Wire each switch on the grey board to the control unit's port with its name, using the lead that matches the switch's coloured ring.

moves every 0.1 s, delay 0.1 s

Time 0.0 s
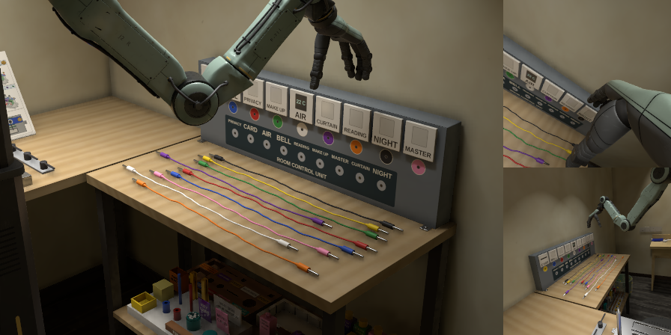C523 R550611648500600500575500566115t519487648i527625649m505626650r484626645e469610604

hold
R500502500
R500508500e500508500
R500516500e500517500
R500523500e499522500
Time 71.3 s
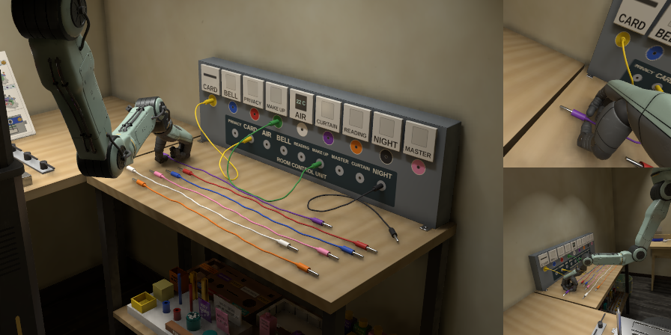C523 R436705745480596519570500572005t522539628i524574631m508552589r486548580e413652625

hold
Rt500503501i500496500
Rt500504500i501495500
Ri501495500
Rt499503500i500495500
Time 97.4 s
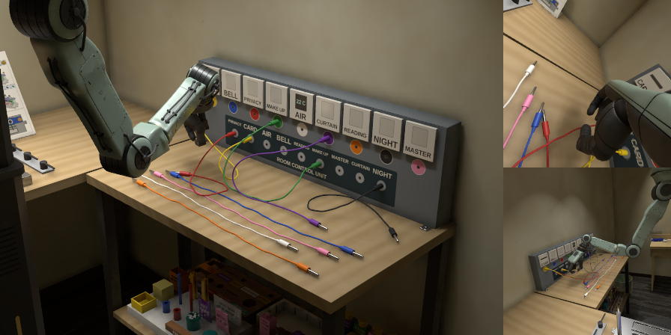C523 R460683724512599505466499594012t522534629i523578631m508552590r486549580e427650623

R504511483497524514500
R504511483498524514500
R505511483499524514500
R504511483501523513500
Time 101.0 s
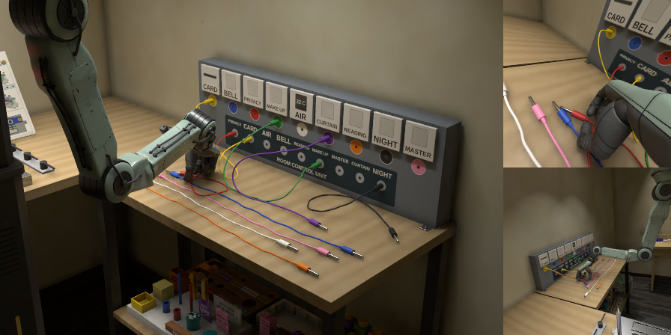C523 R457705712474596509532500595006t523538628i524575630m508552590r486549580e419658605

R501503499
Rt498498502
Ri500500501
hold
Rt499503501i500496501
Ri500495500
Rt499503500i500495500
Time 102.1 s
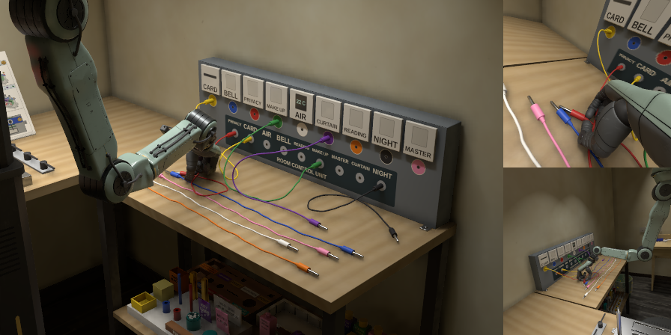C523 R458705711474596509532500595000t523543628i525566631m508552590r486549580e419658605

Rt499503501i500498500
Rt500501500i501498499r500500499
Rt500505498i501494497m500500497r500500497
Rt501509496i502490495m500499496r500500496
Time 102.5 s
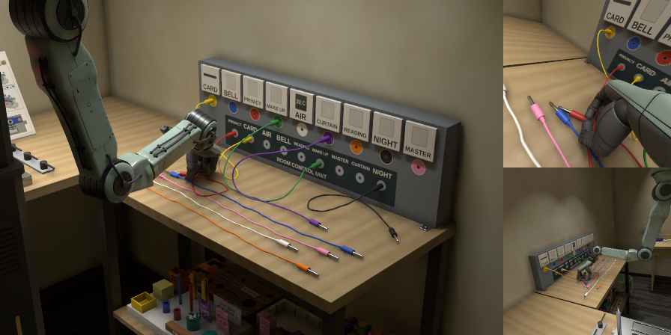C523 R458705711474596509532500595000t523544628i525565631m508552589r486549579e419658605

Rt501509496i502490495m500500496r500500496
R499501500m500500496r500500497
R499497500m500500496r500500497
R500492500m500500496r500501497
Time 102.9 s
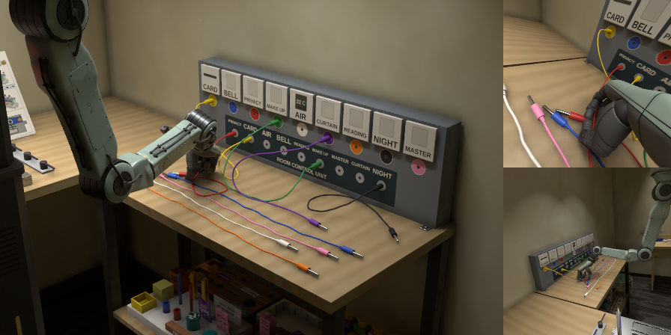C523 R457705711474596509532500595000t523545628i527563630m508552583r486549574e419658605

R500488500t500506498i500494497m500500496r500501497
R500485500t500504499i499496498m500500496r500501497
R500483501m500500496r500501497
R500487501m500501497r500501497
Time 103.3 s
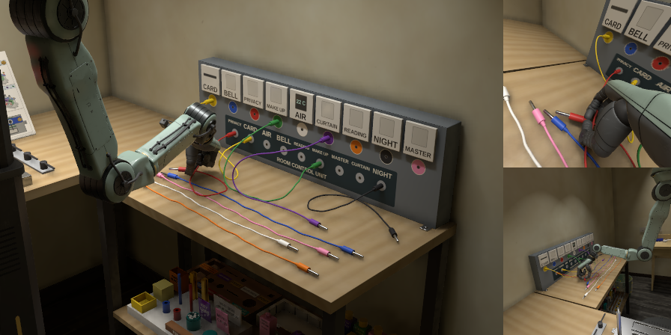C523 R457699711474596509532500595000t522544629i525564631m508552579r486550571e419658605

hold
hold
R503495501500506501500
R506489502500514500500
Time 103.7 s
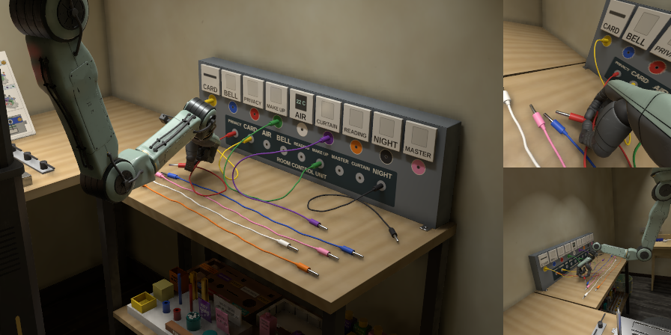C523 R458697712474596509533500594000t522544629i525564631m508553576r486551568e420657606

R509484503500521500500t501506497i501495497m500501499r500501499
R510481505500526500500i501494497
R510481506499529499500t501508497i501493496
R511482505499529499500t501508496i502492495
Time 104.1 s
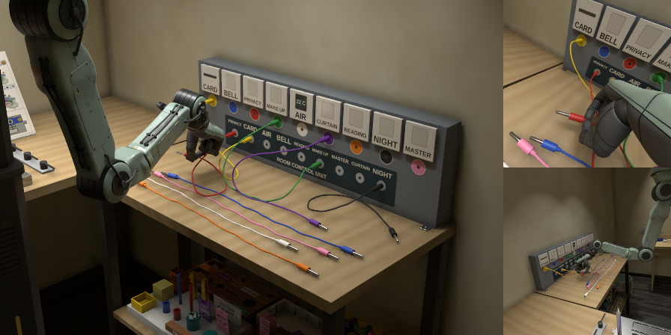C523 R462689714479596518567501574000t522545629i525563631m508554575r486552567e417658606

R511483505499528499500t501509496i502491495
R511485506499528500500t501510495i502490494
R511486506499529500500
R510488506499529499500
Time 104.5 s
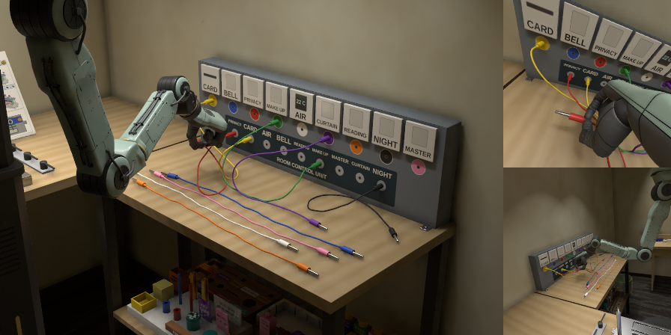C523 R467682716487596524590501543000t522545628i525563631m508554575r486552567e416657610

R510490507499529499500
R510491506499528500500
R510491506499528500500
R511491507499529500500
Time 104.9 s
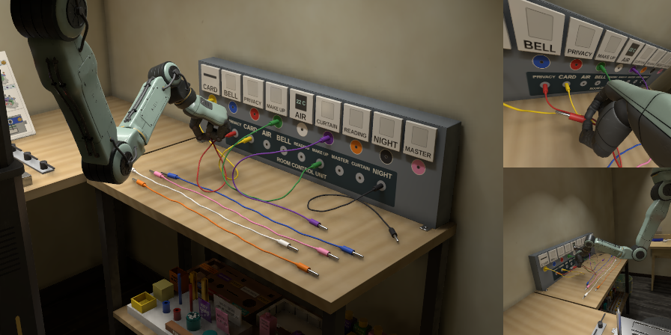C523 R473677719500596527600501495000t522545628i525563631m508554575r486552567e417652624

R510490507499529500500
R510489507498528500500
R510488507498528500500
R512487507499529500500
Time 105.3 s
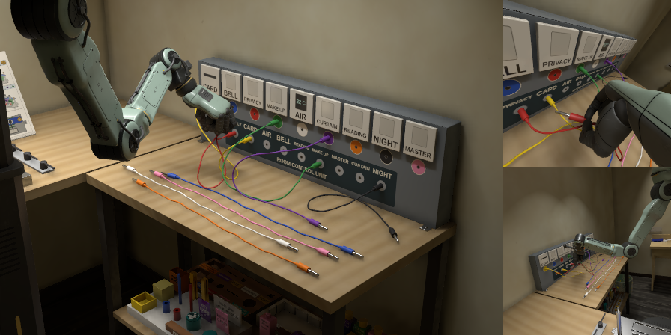C523 R478673722512597523588501453000t522545628i525563631m508554575r486552567e420643640

R514487509502528499500
R516489511503526499500
R515494512500520500500
R514499512497513502500
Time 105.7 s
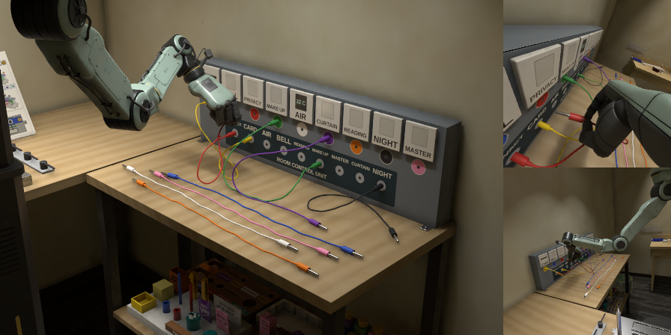C523 R485668726521596518564501423000t522545628i525563631m508554575r486552567e426628656

R510502509497508502500
R505502505
R502501502
Rt501507497i501493496
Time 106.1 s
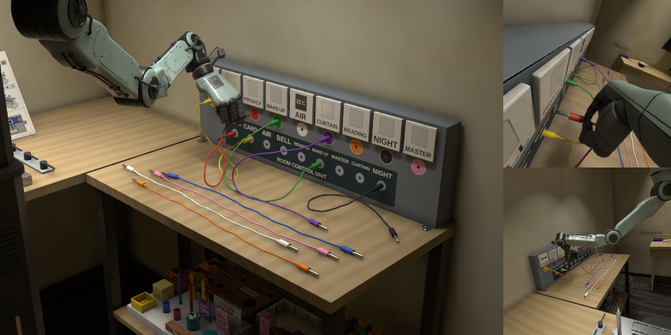C523 R488669729520597514558500419000t522545628i525563631m508554575r486552567e429620662

Rt501505498i501495498
hold
Ri501495497
hold
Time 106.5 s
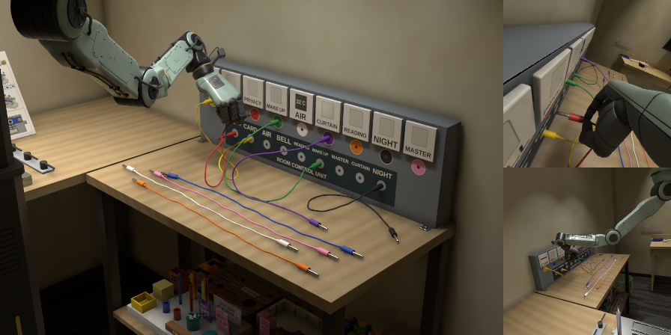C523 R488669729520597514558500419000t522545629i525564631m508554575r486552567e429620662

hold
hold
R503499504500503501500
R506498507500506501500
R507498506i501494497
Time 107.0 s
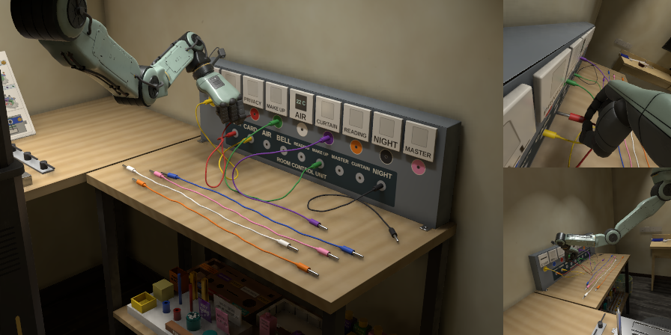C523 R489669730520597514556500417000t522545629i525563631m508554575r486552567e431615665

R505499504
R504499504500501500500i501495497
R504499504
hold
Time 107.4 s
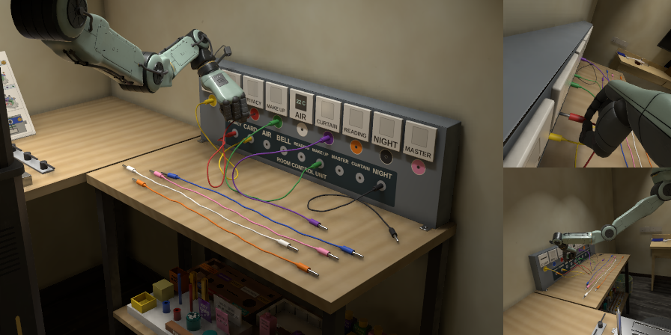C523 R491669732520597513554500416000t522545629i525563631m508554575r486552567e432612667

hold
R500500500
hold
hold
